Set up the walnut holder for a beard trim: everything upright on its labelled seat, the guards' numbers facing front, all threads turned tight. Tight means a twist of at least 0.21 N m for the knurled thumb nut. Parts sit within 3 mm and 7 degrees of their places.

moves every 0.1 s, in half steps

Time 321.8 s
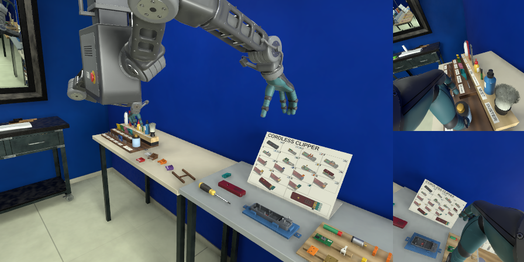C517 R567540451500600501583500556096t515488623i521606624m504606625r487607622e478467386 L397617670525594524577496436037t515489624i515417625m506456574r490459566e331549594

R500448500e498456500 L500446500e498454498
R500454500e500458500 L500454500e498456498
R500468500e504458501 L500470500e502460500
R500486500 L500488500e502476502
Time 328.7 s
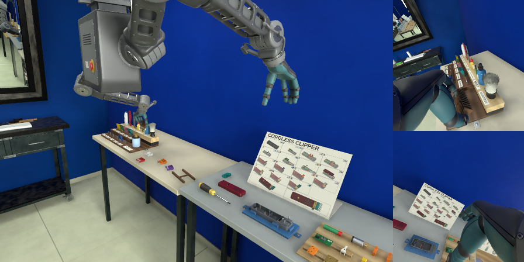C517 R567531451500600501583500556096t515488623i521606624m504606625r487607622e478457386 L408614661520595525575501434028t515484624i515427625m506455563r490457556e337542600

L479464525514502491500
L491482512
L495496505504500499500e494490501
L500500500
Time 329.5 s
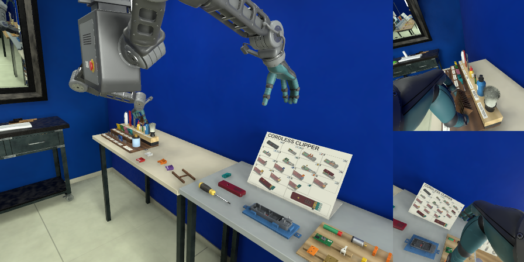C517 R567532451500600501583500556096t515488623i521606624m504606625r487607622e479457386 L406609664524592532575503434028t515484624i515427625m506455563r490457556e333538599

R500542500e500542500 L500542500e500540498
R500550500e502544502 L500552500e502546498
R500552500e502542502 L500552500e502546498
R500546500e500542500 L500546500e500544498
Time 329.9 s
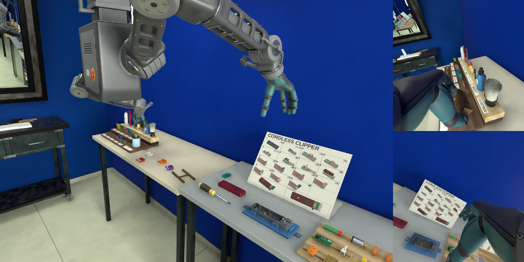C517 R567542451500600501583500556096t515488623i521606624m504606625r487607622e479466386 L406619664524592531575503434028t515484624i515427625m506455563r490457556e334547599

R500534500e498542498 L500534500e496538501
R500518500e496532499 L500520500e494526501
hold
hold
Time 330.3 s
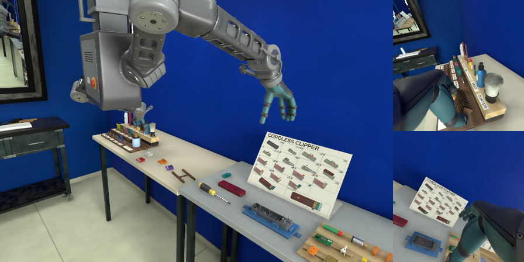C517 R567547451500600501583500556096t515488623i521606624m504606625r487607622e478473386 L406624664524592532575503434028t515484624i515427625m506455563r490457556e333553599

hold
hold
L494500508503502497500
L486498518508502492500
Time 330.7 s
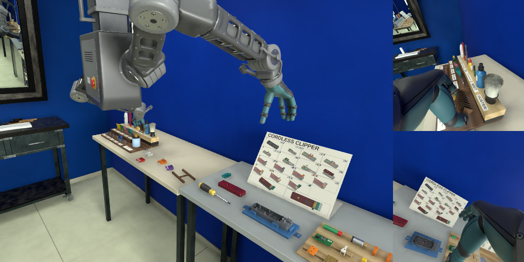C517 R567547451500600501583500556096t515488623i521606624m504606625r487607622e478472386 L405624665526591533574503433028t515484624i515427625m506455563r490457556e333553599

L472498531516504488500
L465500543523504483500
L458502551528506479500
L457504553532506476500e484522438
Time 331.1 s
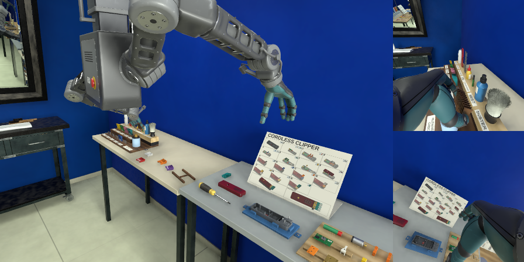C517 R567547451500600501583500556096t515488623i521606624m504606625r487607622e478472386 L398623675538580546572505431028t515484624i515427625m506455563r490457556e328551593

L455506555532506478500e498548420
L457510555532506478500e515568412
L458518557532506476500e538580413
L455528555532506476500e563590418
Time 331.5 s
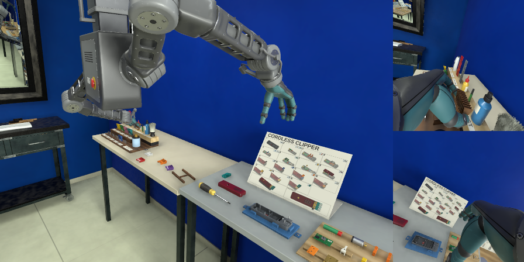C517 R567547451500600501583500556096t515488623i521606624m504606625r487607622e478472386 L389625688552562559571508430028t515484624i515427625m506455563r490457556e330563577

L462534548529504481500e587592431
L469532542525504484500e612594444
L474528541521504485500e656598454
L478532530516502488500
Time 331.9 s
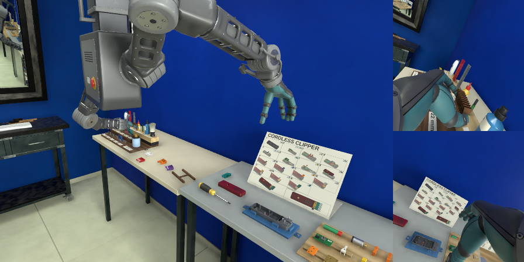C517 R567547451500600501583500556096t515488623i521606624m504606625r487607622e478472386 L382631697560545566569512429028t515484624i515427625m506455563r490457556e352582565

L488538517510502491500
L492540512508502492500
L494532512508500492500
L494522510
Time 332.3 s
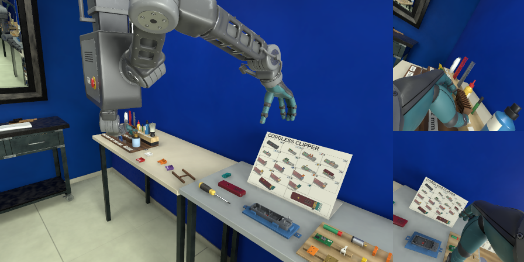C517 R567547451500600501583500556096t515488623i521606624m504606625r487607622e478472386 L380638699563538568569513429028t515484624i515427625m506455563r490457556e383590568

L495516505
L497506503502500500500
hold
hold
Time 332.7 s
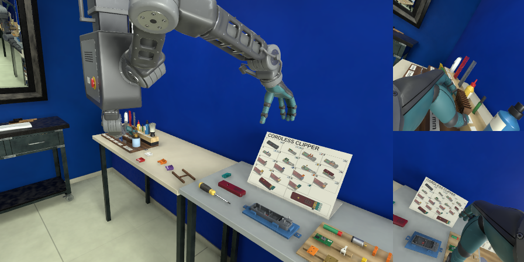C517 R567547451500600501583500556096t515488623i521606624m504606625r487607622e478472386 L380639700563537568569513429028t515484624i515427625m506455563r490457556e386590571

L500500502
hold
hold
L500502500t502485498i501513498r500499499
L498506500498500502500
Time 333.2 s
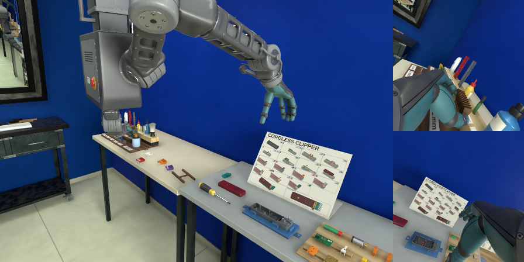C517 R567547451500600501583500556096t515488623i521606624m504606625r487607622e478472386 L380640700563537568569513429028t515484624i515426625m506455563r490457556e386590571

L497508503
L497510503
L500510502
L502508502
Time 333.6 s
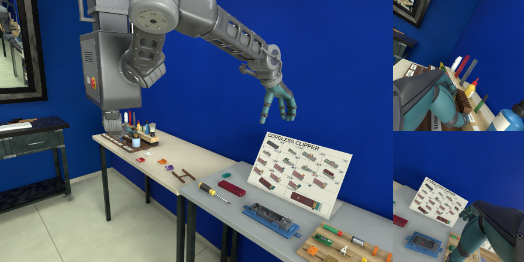C517 R567547451500600501583500556096t515488623i521606624m504606625r487607622e478472386 L380642700563538568569514429028t516484624i515426626m506455563r490456555e386590573

L503504503
L499502506
L498500509
L495504507498500498500
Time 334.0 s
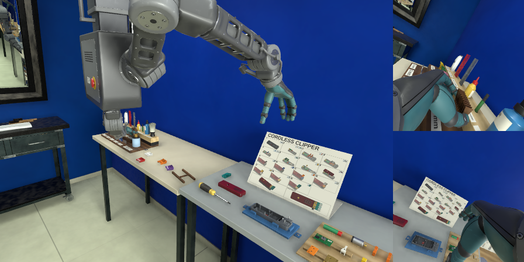C517 R567547451500600501583500556096t515488623i521606624m504606625r487607622e478472386 L380642701563538568569513429028t516484624i515426626m506455563r490456555e386589574

L495508503495500495500
L494512501490502492500
L494510501490502490500
L495510503490502490500
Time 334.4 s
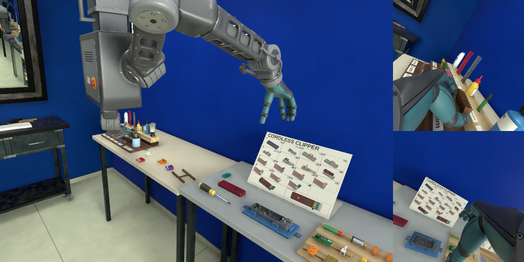C517 R567547451500600501583500556096t515488623i521606624m504606625r487607622e478472386 L379644702565538565569506428028t516484625i515426626m506455563r490456555e381589575

L496512501490500492500
L496512501495500495500
L498512500t500486497
L500512500
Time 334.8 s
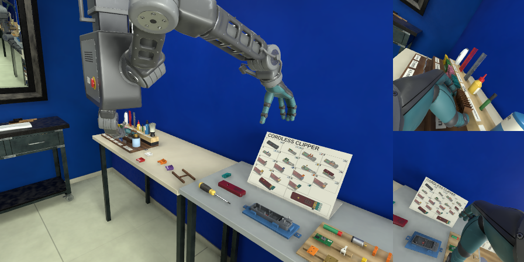C517 R567547451500600501583500556096t515488623i521606624m504606625r487607622e478472386 L378647702567538564569500427028t516484624i515426626m506455563r490456555e379588576

L500512500
L500508500
L500500500
hold
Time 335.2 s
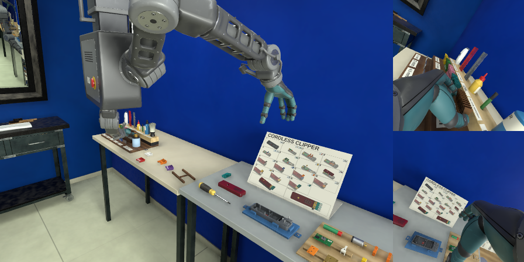C517 R567547451500600501583500556096t515488623i521606624m504606625r487607622e478472386 L378647702567538564569500427028t516485624i515427626m506455563r490456555e380588577

hold
hold
hold
hold
Lt500487499i501511498
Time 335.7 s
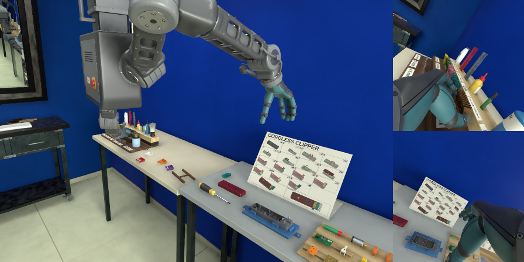C517 R567547451500600501583500556096t515488623i521606624m504606625r487607622e478472386 L378647702567538564569500427028t516485624i515427626m506455563r490456555e379588577

Lt500495500i501505500
Lt500501500i500499500
Lt500503500i500497500
Lt500504500i500495500
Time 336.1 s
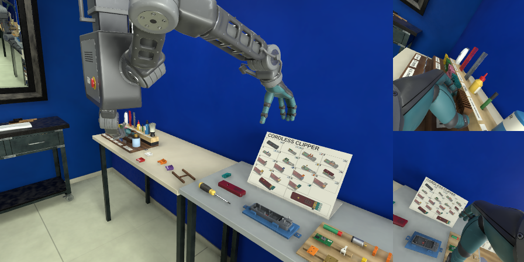C517 R567547451500600501583500556096t515488623i521606624m504606625r487607622e478472386 L378647702567538564569500427031t516487624i515425626m506455563r490456555e379588577

Lt500506500i500491500m500501504r500502504
L500498500t500502500m500502507r500503506
Lm500501507r500503507
Lm500500506r500501506
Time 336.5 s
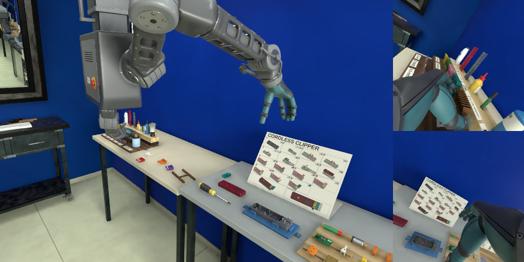C517 R567547451500600501583500556096t515488623i521606624m504606625r487607622e478472386 L378647702567538564569500427038t516490624i515418626m506457569r490460561e379588577

Li499498499m500499504r500500504
hold
L497496497m500500502r500500501
L492490494r500500501
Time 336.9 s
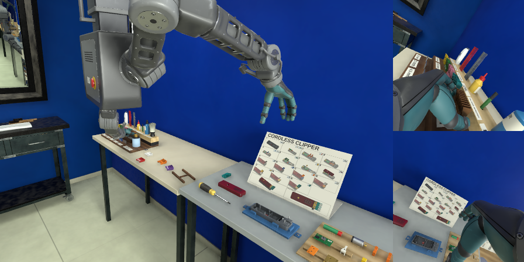C517 R567547451500600501583500556096t515488623i521606624m504606625r487607622e478472386 L378647702567538564569500427038t516490624i515417625m506456574r490460565e379588576

L484482485498500500500t499499500i500498500
L480472476497500503500i501500500e438498453
L489462470495500507500e403486442
L505452470494500510500e359458456
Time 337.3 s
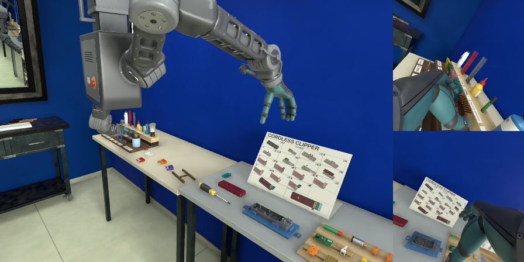C517 R567547451500600501583500556096t515488623i521606624m504606625r487607622e478472386 L375642698566541563569500428037t515489624i515416625m506457574r490460566e367587568

L520448469492502510500i500501500e331426487
L531452458487502513500e335402515
L546458449484502518500e374404525
L558466440478502521500e420428520
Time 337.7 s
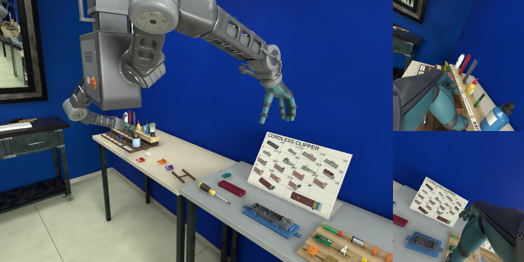C517 R567547451499600501583500556096t515488623i521606624m504606625r487607622e478472386 L381631689561552559569501427037t515489624i515417625m506457574r490460566e335570568

L565472436475504526500e453450517
L569482433474504529500e469462526
L569490435474504531500e483472535
L569498435474504531500e499488539
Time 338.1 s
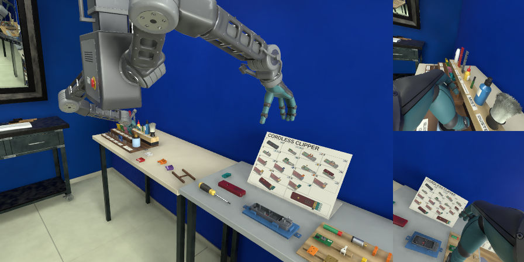C517 R567547451500600501583500556096t515488623i521606624m504606625r487607622e478472386 L394628675550573547567501426037t515489624i515417625m506457574r490460566e328562573

L569504435474504529500e513502540
L572510436476502528500e527516539
L572516438476502530500e542530540
L572520438476504530500e553540535
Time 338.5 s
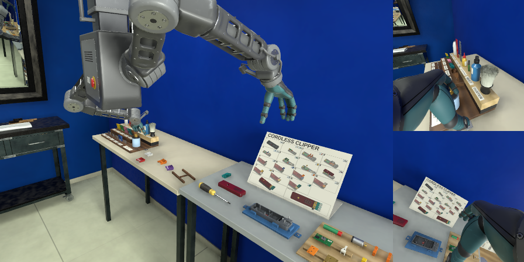C517 R567547451500600501583500556096t515488623i521606624m504606625r487607622e479472386 L408632659534589532566502425037t515489624i515417625m506457574r490460566e333564581

L572522438474504529500e562544531
L572524436474502529500e572548527
L572526436476502528500e581550521
L571526435474502531500e587550513
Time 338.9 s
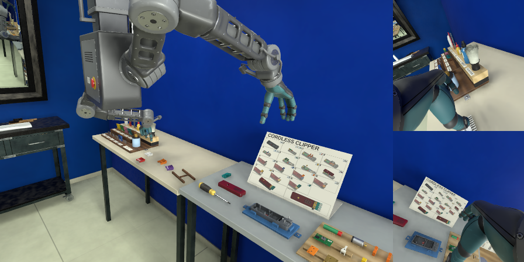C517 R567547451500600501583500556096t515488623i521606624m504606625r487607622e478472386 L422637645515598515564502423037t515489624i515417625m506457574r490460566e347574586

L571526433474502531500e594546509
L573526434474502529500
L571528433474502529500
L571528433474502529500
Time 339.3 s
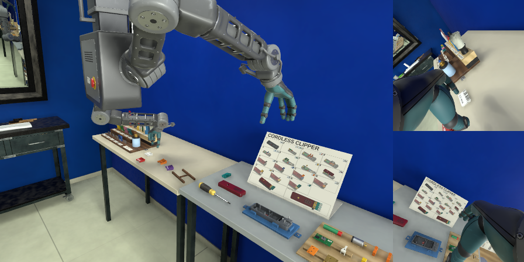C517 R567547451500600501583500556096t515488623i521606624m504606625r487607622e478472386 L435643630493600496563501422037t515489624i515417625m506457574r490460566e367583586

L571530433476502528500
L564532440477502526500
L556534448481502523500e597516468
L541534462485500516500e576512462
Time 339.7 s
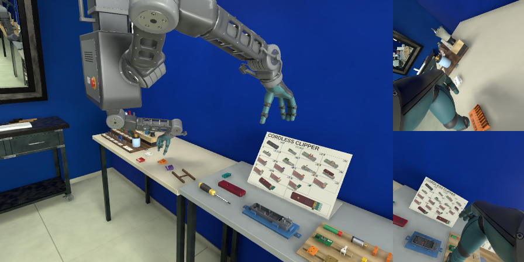C517 R567547451500600501583500556096t515488623i521606624m504606625r487607622e478472386 L448649617474595481561501421037t515489624i515417625m506457574r490460566e389587582

L523530474492500508500e545504480
L506518492497500503500e516498500
hold
L500502500500500500500
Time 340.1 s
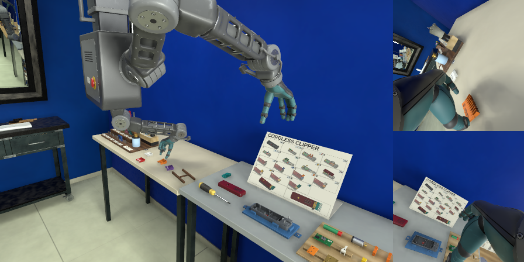C517 R567547451500600501583500556096t515488623i521606624m504606625r487607622e478472386 L451653614470593477562500421037t515489624i515417625m506457574r490460566e395588580

hold
hold
L500508500500502500500
L498520500500504500500
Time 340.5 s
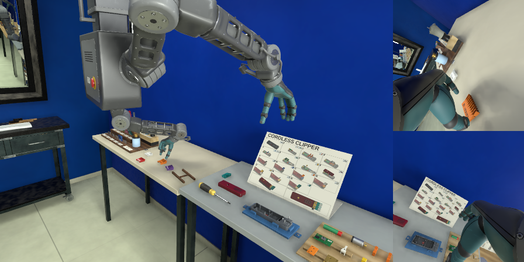C517 R567547451500600501583500556096t515488623i521606624m504606625r487607622e478472386 L451654614470593477561500421037t515489624i515417625m506457574r490460566e395588580

L498532500500504500500
L500538500
L500534500500502500500
L500524500
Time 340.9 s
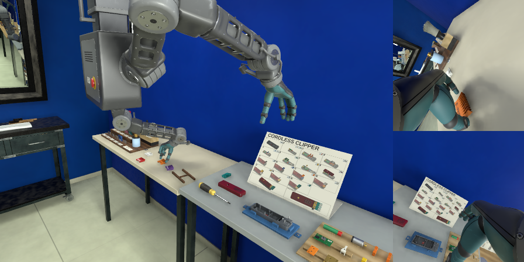C517 R567547451500600501583500556096t515488623i521606624m504606625r487607622e478472386 L451661614469592477559500420037t515489624i515417625m506457574r490460566e397588579

L500512500
hold
hold
hold
Lt501490500i500506500
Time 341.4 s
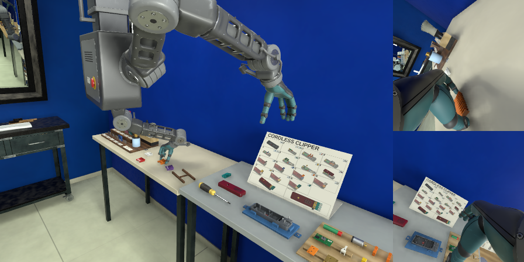C517 R567547451500600501583500556096t515488623i521606624m504606625r487607622e478472386 L451663614470593477559500419036t515489624i515418625m506457574r490460566e397588579

hold
Lt501496500i500505500
Lt500502500i500500501
Lt500497500i500505500m500500499r500500499
Lt501491499i501510499m500500497r500500497
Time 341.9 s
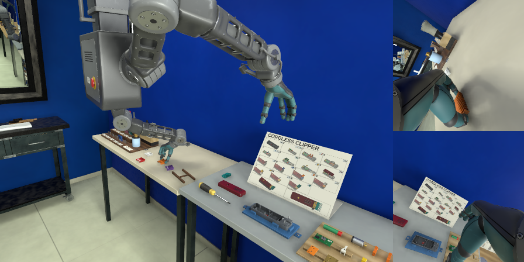C517 R567547451500600501583500556096t515488623i521606624m504606625r487607622e478472386 L451663614470593477559500419028t515483624i515423625m506457574r490460565e397588579

Lt501487498i501513498
Lt501487498m500500497r500500497
Lt501486498i501513498m500500497r500500497
Lm500500497r500500497
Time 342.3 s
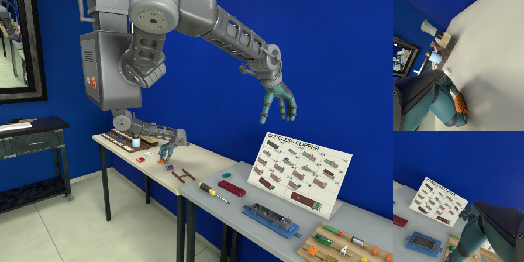C517 R567547451500600501583500556096t515488623i521606624m504606625r487607622e478472386 L451663614470593477559500419027t515482624i515424625m506457569r490460561e397588579

Lm500500497r500500497
Lm500500497r500499497
L500496500
L500488500m500500497r500499498
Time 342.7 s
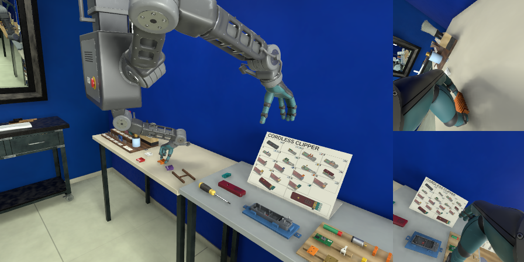C517 R567547451500600501583500556096t515488623i521606624m504606625r487607622e478472386 L451662614470593477559500419027t515482624i515424625m506457566r490459558e397588579

L493474506503500497500
L482462512507500494500
L465456524512500489500m500499498r500499499
L447454539518500481500
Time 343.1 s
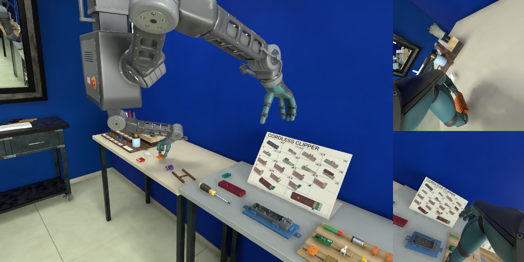C517 R567547451500600501583500556096t515488623i521606624m504606625r487607622e478472386 L446654617476596484559501419027t515482624i515424625m506456563r490458556e389588580

L431456549523500476500
L422460553525500474500e381478511
L422460555527500473500e383470510
L423460557527500473500e388462505
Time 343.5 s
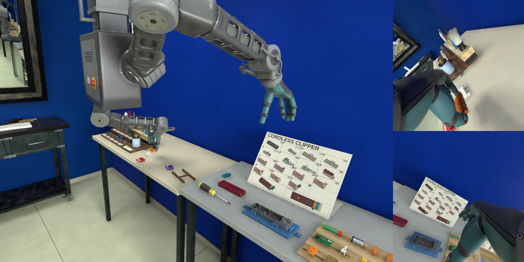C517 R567547451500600501583500556096t515488623i521606624m504606625r487607622e478472386 L431646630494600502560505420027t515482624i515424625m506456563r490457556e366584582

L422460555527500473500e393456500
L422462555527500473500e396448495
L424462554527500473500e404442491
L424460554527500473500e409438488
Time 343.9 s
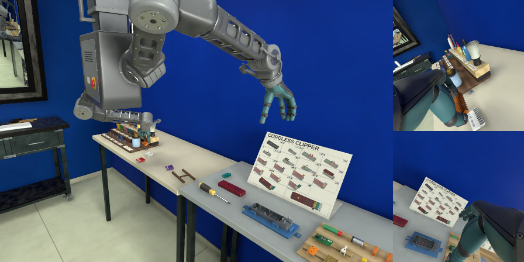C517 R567547451500600501583500556096t515488623i521606624m504606625r487607622e478472386 L416637642514597520561508421027t515482624i515424625m506456563r490457556e344573581

L422460555527498473500e416436482
L422462555527498473500e425438476
L423464557529500473500e436440470
L423466557529500473500e446446461
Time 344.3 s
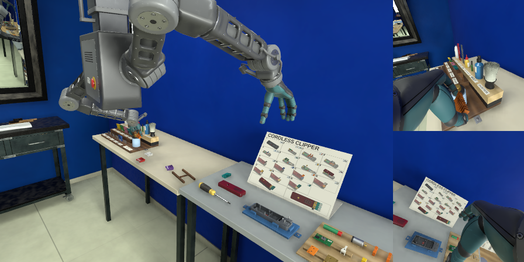C517 R567547451500600501583500556096t515488623i521606624m504606625r487607622e478473386 L401629654532587538563511423027t515482624i515424625m506456563r490457556e328560577

L423468557527500473500e460460452
L425474556527498473500e483494424
L425484556529498473500e511532397
L427496556529498473500e543560390
